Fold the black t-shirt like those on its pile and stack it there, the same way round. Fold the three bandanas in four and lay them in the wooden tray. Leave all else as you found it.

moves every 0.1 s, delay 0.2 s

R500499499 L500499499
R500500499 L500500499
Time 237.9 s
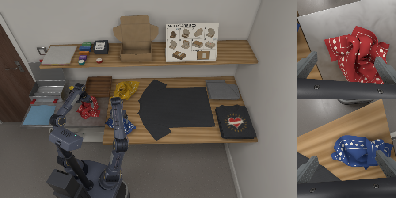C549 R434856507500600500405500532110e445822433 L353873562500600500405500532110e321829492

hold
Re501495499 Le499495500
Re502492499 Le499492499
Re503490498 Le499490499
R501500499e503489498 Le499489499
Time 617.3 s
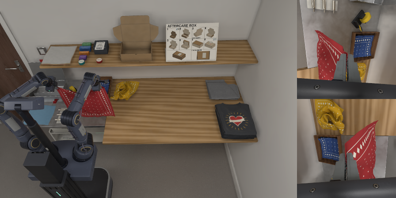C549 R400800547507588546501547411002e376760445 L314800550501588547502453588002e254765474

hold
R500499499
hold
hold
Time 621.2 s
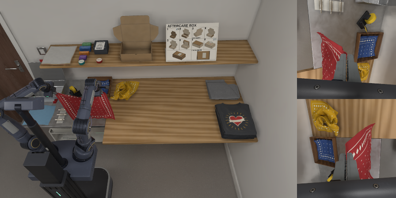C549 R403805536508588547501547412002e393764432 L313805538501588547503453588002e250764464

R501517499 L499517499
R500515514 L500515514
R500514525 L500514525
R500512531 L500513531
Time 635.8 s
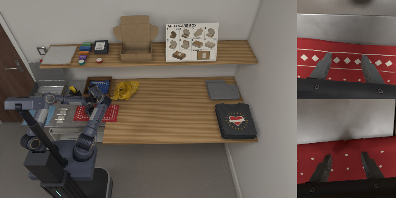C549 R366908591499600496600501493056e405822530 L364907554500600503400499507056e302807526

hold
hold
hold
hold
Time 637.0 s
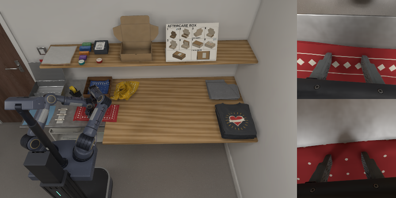C549 R366911591499600496600501492056e405824530 L363911554500600504400500507056e303808527

R499503499500499500500
hold
hold
hold
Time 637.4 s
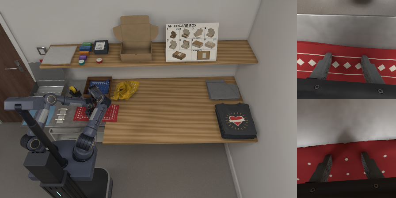C549 R366911591500600497600500493056e404824531 L363911554500600504400500507056e303809527

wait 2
R499502498500500500490 L499503499500500500490
R499502498500500500490 L499503499500500500490
R499502499500500500490 L499502499500500500490
hold
R499503498
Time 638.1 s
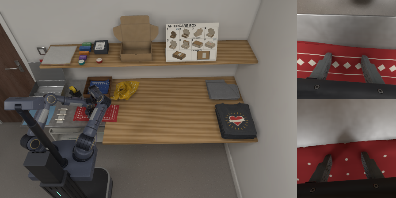C549 R366911591500600497600500493056e404824531 L363911554500600503400500507056e303809527

hold
R500502498499500501492 L499503499500500500492
hold
L499502499
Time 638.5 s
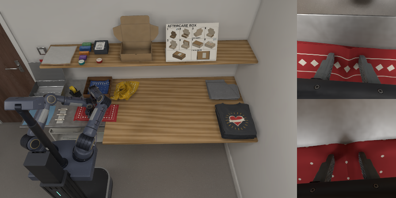C549 R366911591500600497600500493040e404824531 L363911554500600503400500507046e303809527

hold
R499503498500500500492 L499503499500500500492
hold
R499502498 L499502499
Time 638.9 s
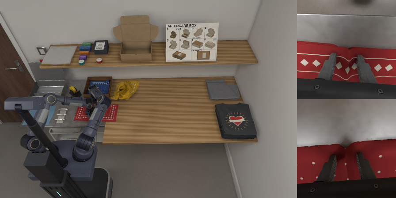C549 R366911591499600497600501493032e405824531 L363911554500600503400500507032e303809527

hold
R499502498499500500492 L499503499501500500492
hold
L499502499
hold
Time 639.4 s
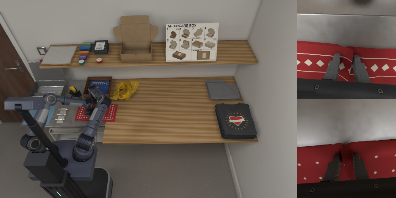C549 R366911591499600497600500493023e405824531 L364911554500600504400500507023e303809527

R499503498500500500492 L499502499500500500490
L499503499500500500490
hold
R499502498
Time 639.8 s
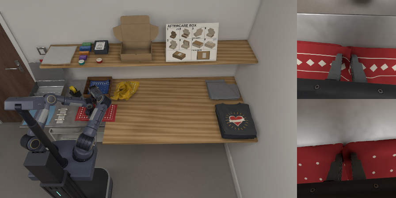C549 R366911591499600497600500493015e404824531 L364911554500600504400500507013e303808527

R499502498499500500492 L499502498500500501495
R499503499499500500492
R500503499500500500503 L499503499
L498503499
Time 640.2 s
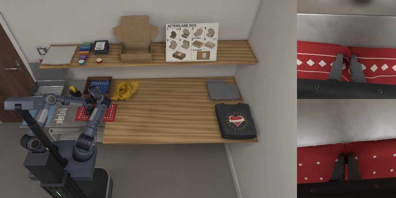C549 R366911591499600497600500493006e404824531 L364911554500600504400499507011e303809527

R500502499500500500495
hold
hold
R500503498
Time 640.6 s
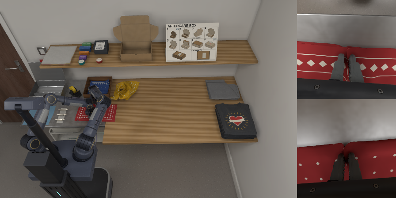C549 R366911591499600497600500493007e404824531 L364911554500600504400500507009e303808527

hold
L498502499
R500502498
L499503499
hold
hold
R500503498
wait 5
R500502498
L498502499
hold
R500503498 L499503499
hold
hold
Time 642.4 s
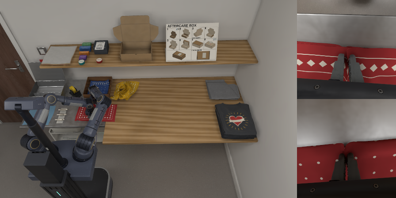C549 R366911591499600497600501493004e405824531 L364911554500600504400499507009e303808527

hold
R500502498
hold
hold
R500503498
L499502499
hold
hold
R500502498 L499503499
hold
hold
R500503499
hold
L498502499
hold
R500502498 L499503499
hold
hold
R500503498
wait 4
R500502498
hold
L499502499
hold
R500503498
hold
L499503499
hold
hold
hold
R500502498
hold
hold
R500501498 L498502499
R500500498 L498501499
R500498498 L498499499
R500495498 L499496498
R499492499 L499494498500500500495
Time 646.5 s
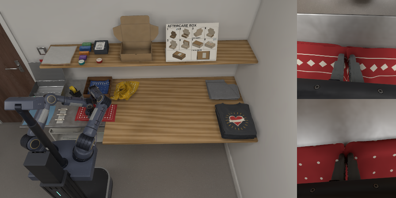C549 R366911591499600497600501493004e405824530 L364911554500600504400499507008e303808527

R499490499 L499492499
R499490499 L499491499
R499490499 L499490499
R499490499 L500490499
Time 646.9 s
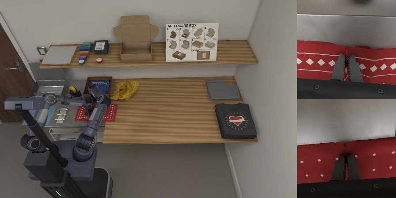C549 R366908591499600497600500493004e405822530 L363909554499600504400499507007e303807526

R499490499 L500490499
R499490499 L499490499
R499490499 L499490499
R500491499 L499491499
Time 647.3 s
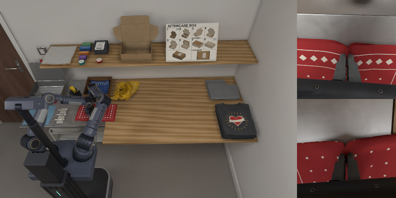C549 R366904591499600497600500493004e405820529 L363905554500600504400499507002e302805526

R500493499 L500492499
R500494499 L500493499
R499495499 L499495500
hold
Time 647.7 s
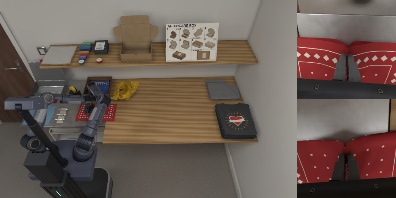C549 R366901591499600497600500493004e405818529 L363901554500600504400499507002e301803525

L499499499
R500500499
hold
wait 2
R499496499 L499496499
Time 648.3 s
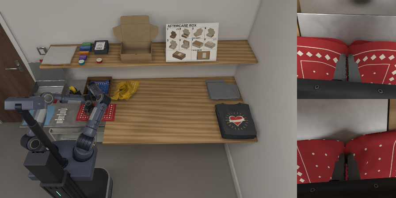C549 R366900591499600497600500493004e405818528 L363900554500600504400499507002e301802524

R499491499 L499491499
R499485499 L500485499
R499481499 L500480499
R499476499500499500500 L499475499
R499473499 L499472499
